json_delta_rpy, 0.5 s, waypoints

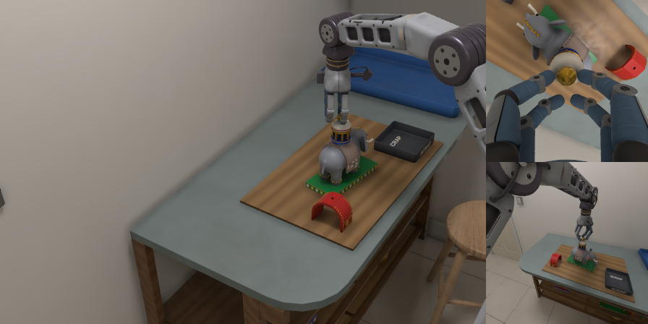R 916 -234 228, 0 0 -100, -56 83 -1, 28, tips 19 -23 147, 18 21 147, -18 12 144, -18 -11 144. Base. Camera 244 1106 1131, 49 -66 -58, -82 -57 -5

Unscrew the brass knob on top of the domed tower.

{"arm": {"position": {"x": 0.1, "y": -18.7, "z": 0.1}, "rotation": {"roll": 0.4, "pitch": 0.0, "yaw": -64.5}, "grip": 0.23, "thumb": {"thumb_x": 0.0, "thumb_y": -0.5, "thumb_z": 0.0}, "index": {"index_x": 0.0, "index_y": 1.0, "index_z": 0.0}, "middle": {"middle_x": 0.0, "middle_y": 10.6, "middle_z": 2.9}, "ring": {"ring_x": 0.0, "ring_y": -11.1, "ring_z": 2.7}}, "base": {"forward": 0.0, "left": -0.1, "turn_left": 0.0}}
